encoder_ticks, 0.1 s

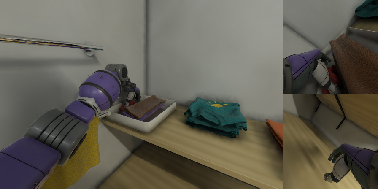R joints -8 13 31 137 37 -62 -11, 343 -329 882, 26 0 -97, 97 0 26, 44, tips 15 17 124, 24 76 125, 7 76 125, -10 40 66. L joints 110 10 -33 36 38 -73 -13, 755 168 1175, 18 12 -98, -92 37 -12, 88, tips 15 4 124, 21 -98 126, 4 -98 125, -12 -99 122. Torso joints 461. Base. Head 10 15. Camera 164 16 1397, 95 17 -26, 17 -99 0
1955,2200,2398,3607,2471,1348,1922,44,15,17,124,24,76,125,7,76,125,-10,40,66,3304,2163,1675,2460,2475,1220,1896,88,15,4,124,21,-98,126,4,-98,125,-12,-99,122,461,0,0,2048,2161,2220

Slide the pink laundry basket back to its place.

1955,2200,2398,3607,2471,1348,1922,45,15,17,124,24,77,125,6,76,125,-10,40,66,3304,2162,1677,2457,2476,1226,1895,88,15,4,124,21,-98,125,4,-98,125,-12,-98,121,461,0,0,2048,2161,2220
